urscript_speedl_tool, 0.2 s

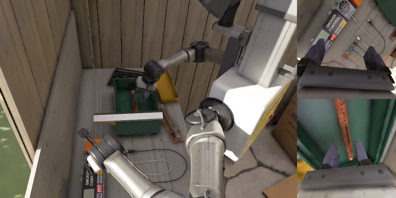R 10 838 962, -33 94 -4, -93 -34 -12, 40. L -104 716 481, -14 89 44, 80 -16 58, 94. Base. Camera 965, 4 66 75, 100 -6 0

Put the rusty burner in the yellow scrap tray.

speedl(in_tool([0.000, 0.003, 0.038, 0.00, 0.00, 0.00]), a=5) # right
rq_move(148) # right
speedl(in_tool([0.000, 0.000, 0.000, 0.00, 0.00, 0.00]), a=5) # left
rq_move(0) # left
set_base([0.000, 0.000, 0.00])
